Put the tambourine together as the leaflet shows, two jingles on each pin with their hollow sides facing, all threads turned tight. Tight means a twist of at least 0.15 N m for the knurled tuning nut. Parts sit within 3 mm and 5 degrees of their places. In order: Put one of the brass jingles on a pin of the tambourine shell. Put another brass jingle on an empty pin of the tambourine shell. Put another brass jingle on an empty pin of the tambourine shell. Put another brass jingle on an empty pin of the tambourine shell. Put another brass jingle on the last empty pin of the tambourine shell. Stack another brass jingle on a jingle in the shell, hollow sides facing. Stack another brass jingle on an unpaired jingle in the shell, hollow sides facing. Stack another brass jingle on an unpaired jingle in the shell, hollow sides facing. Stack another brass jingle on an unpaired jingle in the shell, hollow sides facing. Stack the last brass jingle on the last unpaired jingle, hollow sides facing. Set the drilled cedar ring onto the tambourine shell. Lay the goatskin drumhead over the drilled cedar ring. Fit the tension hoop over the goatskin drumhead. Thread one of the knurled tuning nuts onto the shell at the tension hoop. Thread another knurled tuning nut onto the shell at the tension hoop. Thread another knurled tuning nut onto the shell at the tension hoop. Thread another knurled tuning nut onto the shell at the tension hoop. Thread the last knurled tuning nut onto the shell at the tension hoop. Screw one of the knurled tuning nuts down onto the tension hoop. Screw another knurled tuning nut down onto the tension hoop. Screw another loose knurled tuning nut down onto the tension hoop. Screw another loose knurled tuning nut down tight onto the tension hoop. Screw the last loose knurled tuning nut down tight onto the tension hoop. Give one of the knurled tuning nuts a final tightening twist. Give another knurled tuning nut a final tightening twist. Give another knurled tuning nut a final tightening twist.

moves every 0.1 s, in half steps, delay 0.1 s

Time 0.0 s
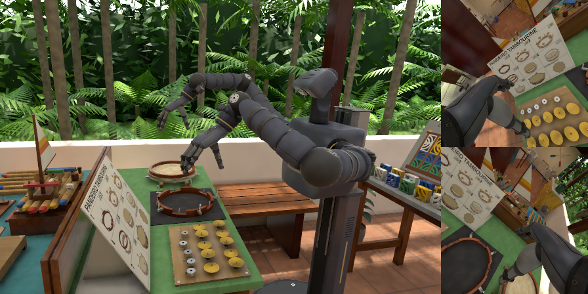C514 R452559556500600500406500465096t515488623i521606624m504606625r487607622l472604602e529513625 L489570461500600500594500535096t515512623i521394624m504394625r487393622l472396602e560550410

hold
B500500502
B500500508
B500500517
B500500526
R500500496 L502500496 B500500533
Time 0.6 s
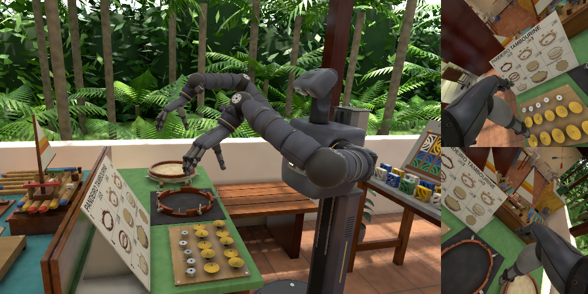C514 R451560551500600500407500462096t515488623i521606624m504606625r487607622l472604602e527513623 L491570457500600500593500538096t515512623i521394624m504394625r487393622l472396602e563550409

B500500540
B500500547
R502498498 B500500554
L502500498 B500500560
B500500566
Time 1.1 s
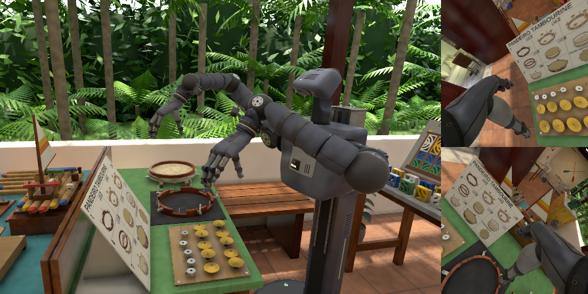C514 R450559523500600500415500447096t515488623i521606624m504606625r487607622l472604602e513513609 L506570438500600500585500553096t515512623i521394624m504394625r487393622l472396602e583550403

B500500570
R500500498 B500500574
B500500577
B500500580
B500500581
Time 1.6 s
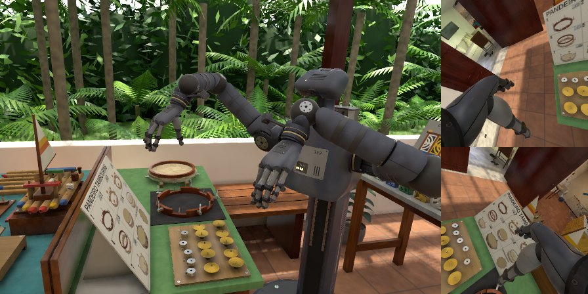C514 R459560480500600500433500425096t515488623i521606624m504606625r487607622l472604602e496513580 L536570413500600500567500575096t515512623i521394624m504394625r487393622l472396602e619550401

R502498500 B500500582
L502500500 B500500583
B500500582
B500500580
B500500577
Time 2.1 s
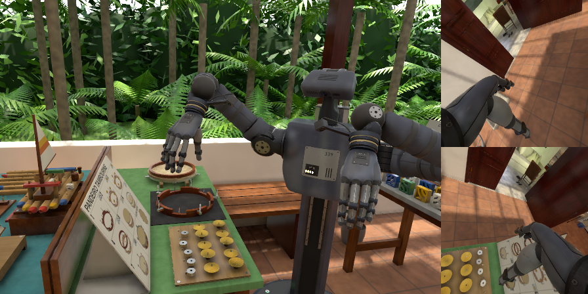C514 R482559436500600500460500409096t515488623i521606624m504606625r487607622l472604602e486512543 L576570396500600500540500591096t515512623i521394624m504394625r487393622l472396602e659550411

B500500574
B500500570
B500500565
B500500560
R498500502 L498498500 B500500554
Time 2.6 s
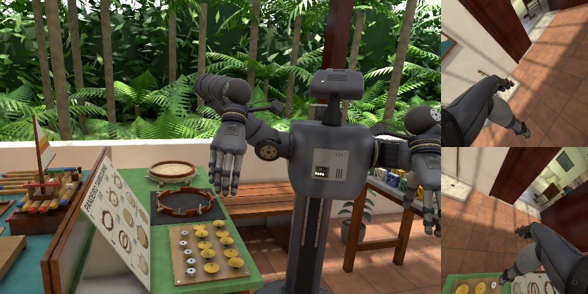C514 R512559406500600500485500401096t515488623i521606624m504606625r487607622l472604602e488512509 L614570393500600500515500599096t515512623i521394624m504394625r487393622l472396602e690550429

B500500547
R498500502 B500500539
L498500502 B500500532
R498500502 B500500525
B500500517
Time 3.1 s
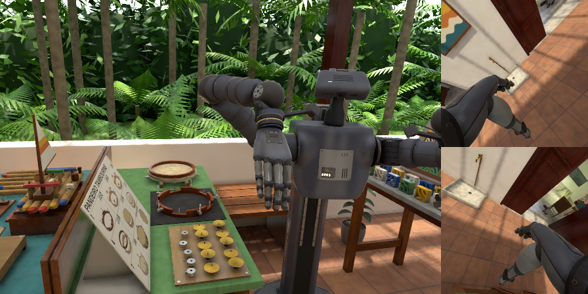C514 R533559393500600500501500400096t515488623i521606624m504606625r487607622l472604602e493513490 L635570396500600500499500600096t515512623i521394624m504394625r487393622l472396602e706550445

R498500502 L498500500 B500500508
B496500502
B487500499
B475500499
B462500499
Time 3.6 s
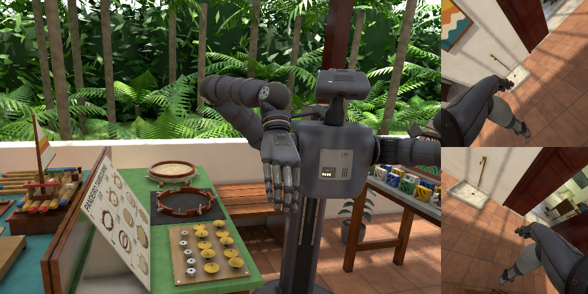C514 R535560394500600501503501400096t515488623i521606624m504606625r487607622l472604602e494513489 L638570399500600501497499600096t515512623i521394624m504394625r487393622l472396602e708550450

L500494510 B452500500
B445500500
B440500500
B437500500
B438500500
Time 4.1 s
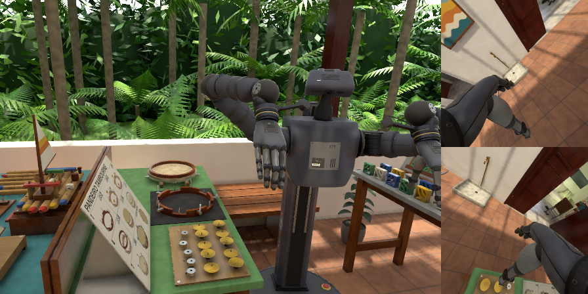C514 R534560424500600500503500400096t515488623i521606624m504606625r487607622l472604602e493513515 L636570428500600500497500600096t515512623i521394624m504394625r487393622l472396602e707550476

R500498502 B442500500
B448500500
B456500501
B467500501
B479500500
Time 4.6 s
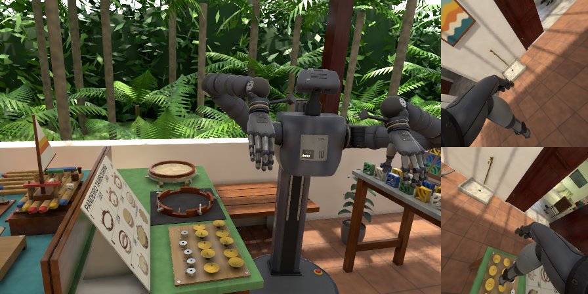C514 R533559453500600500503500400096t515488623i521606624m504606625r487607622l472604602e492513545 L636569458500600500497500600096t515512623i521394624m504394625r487393622l472396602e706550507

hold
B499500496
B501500490
B500500482
B500500474
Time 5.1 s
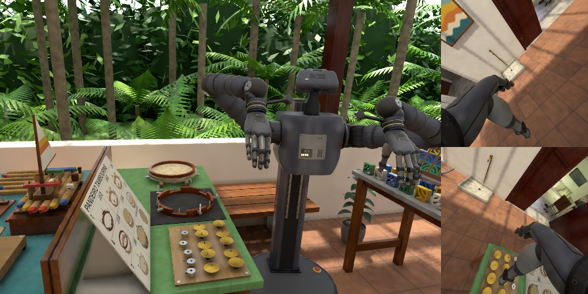C514 R531560457500600500502500400096t515488623i521606624m504606625r487607622l472604602e492513552 L633570459500600500498500600096t515512623i521394624m504394625r487393622l472396602e705550511

R496498506 B500500467
B500500461
L498500498 B500500455
R500500500 L498500500 B500500449
B500500443
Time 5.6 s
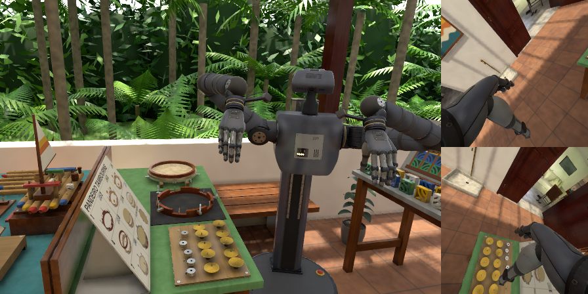C514 R511560470500600500487500401096t515488623i521606624m504606625r487607622l472604602e487513567 L613570457500600500513500599096t515512623i521394624m504394625r487393622l472396602e693550499

L498498502 B500500438
B500500433
R498500502 L498500500 B500500429
B500500426
B500500423
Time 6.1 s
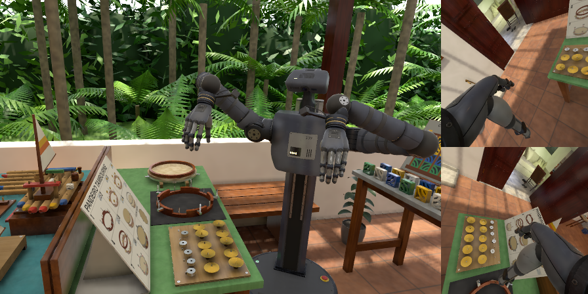C514 R483559497500600500463500407096t515488623i521606624m504606625r487607622l472604602e483513597 L578570460500600500537500593096t515512623i521394624m504394625r487393622l472396602e667550480

B500500420
B500500418
B500500417
B500500417
B500500417
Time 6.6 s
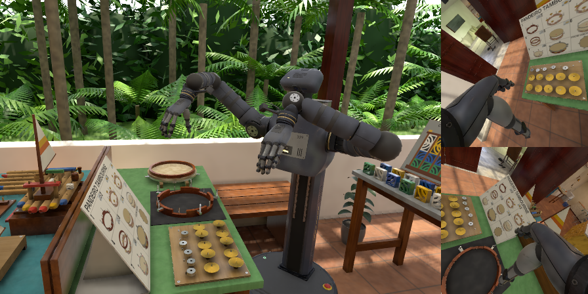C514 R458559540500600500436500423096t515488623i521606624m504606625r487607622l472604602e489513634 L538570475500600500564500577096t515512623i521394624m504394625r487393622l472396602e629550467

B500500417
B500500419
B500500421
B500500424
B500500427
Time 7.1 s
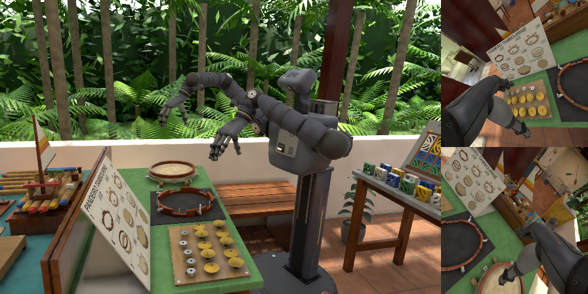C514 R448559587500600500416500446096t515488623i521606624m504606625r487607622l472604602e507513668 L504570501500600500584500554096t515512623i521394624m504394625r487393622l472396602e588550466

B500500431
B500500436
B500500441
R500500498 B500500446
L502500498 B500500452
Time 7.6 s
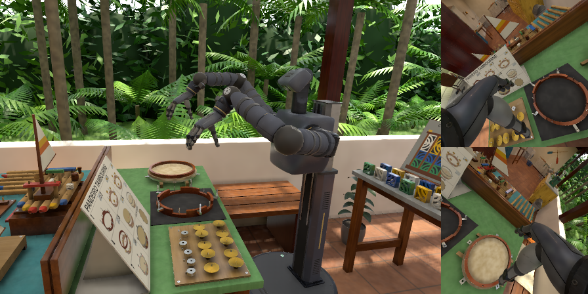C514 R452560629500600500405500470096t515488623i521606624m504606625r487607622l472604602e532513694 L483570532500600500595500530096t515512623i521394624m504394625r487393622l472396602e551550477

B500500459
R500498498 B500500465
R500498496 B500500472
L500500498 B500500479
L500500496 B500500486
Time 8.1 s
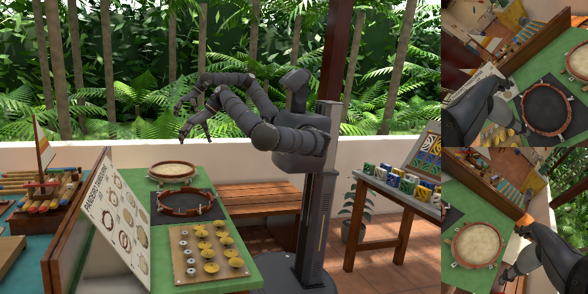C514 R457559647500600500402500482096t515488623i521606624m504606625r487607622l472604602e543513701 L476570547500600500598500518096t515512623i521394624m504394625r487393622l472396602e538550484

R500500496 B500500493
hold
hold
hold
hold
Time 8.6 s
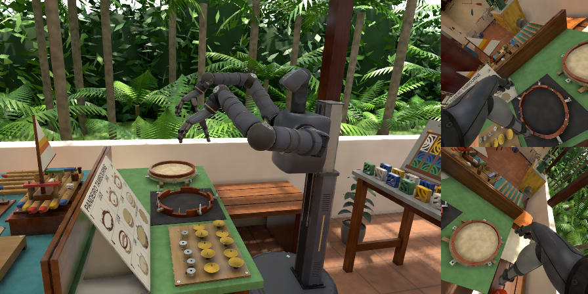C514 R458559649500600500401500484096t515488623i521606624m504606625r487607622l472604602e546513702 L475570549500600500599500516096t515512623i521394624m504394625r487393622l472396602e535550486

hold
Lm500503500
Li498500500m500520498r500513502l500503502
Li496500500m500547483r500540494l502524507
Li495500500m502555459r502560468l506556494
Lm502537455r503549450l507560465
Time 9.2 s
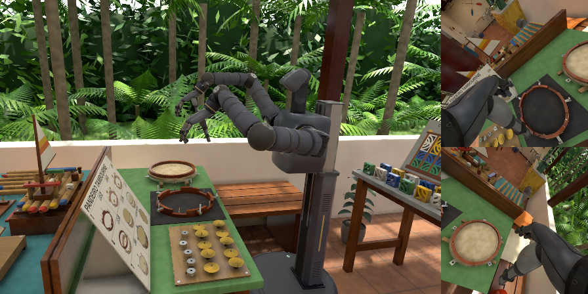C514 R457559649500600500401500484096t515488623i521606624m504606625r487607622l472604602e546513702 L475570549500600500599500516084t515512623i518395624m504432615r487425619l473413609e535550485

Li498500500m502513469r503522455l504535454
Ll501507469
Ll500497489
Lt500499500i500502500r500500497l501499495
L505504486t500490501i500510501
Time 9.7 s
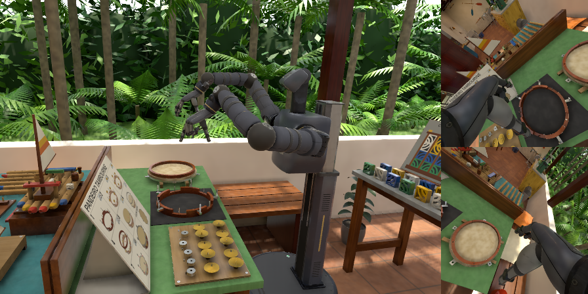C514 R457559649500600500401500484096t515488623i521606624m504606625r487607622l472604602e546513702 L475570549500600500599500516072t515512623i515395624m506456575r490460567l478460563e536550485

L513508469500502500500t500486501i500513501
L523516441500506500500t500487499i500515494l500500499
L532522417500508500500t500488493i500514487
L536526404500508502500t500487485i500509487
L539528402500508502500t500491486
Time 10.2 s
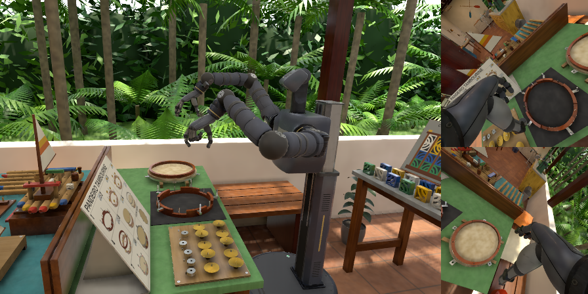C514 R457559649500600500401500484096t515488623i521606624m504606625r487607622l472604602e546513702 L481574534500600500599500512040t515492620i515418615m506456575r490460566l479461560e544554476

L539528402500508500500t500497497i500502499e597524438
L539526402500508500500t500502500i500501499
L539526402500508500500t500498499i500502500
L539528402500508500500t500494497i500505499m500500497r500499498l500500498
L539528400500508500500t500491497i501507498r500500497
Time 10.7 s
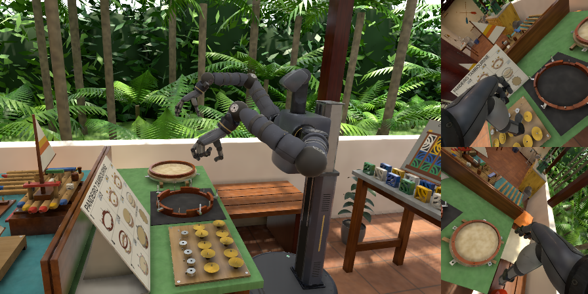C514 R458559649500600500401500484096t515488623i521606624m504606625r487607622l472604602e546513702 L491581507499600500600501504032t516485610i515421611m506456574r490460566l479461560e571562460

L537526400500508500500t500495499i501505499m500500497r500500497l501500497
L537528402500508500500i500501499m500500497r500500497
L539528402500508500500t500507500i499494500m500500503r500500502l500500502
L539526400500508500500r500500502l500500502
L539526402500508500500
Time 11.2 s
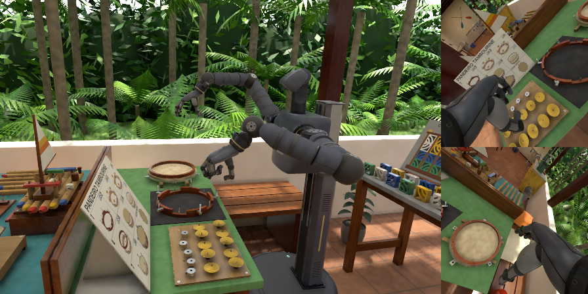C514 R457559649500600500401500484096t515488623i521606624m504606625r487607622l472604602e546513702 L501589480499600500600501497028t516483609i516423609m506456572r490460564l479461558e597565455

L539528402500510502500r500500502l500500501
L537528402500510502500
L537532402498510500500
L536540406498512500500
L532554417500510500500
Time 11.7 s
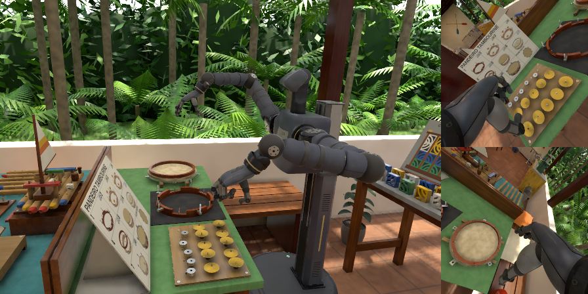C514 R458559649500600500401500484096t515488623i521606624m504606625r487607622l472604602e546513702 L512597453498600501599502487032t516486609i516421609m506456574r490460566l479461559e613564456

L525572431
L518580453
L511576474
L504560490
L500540500
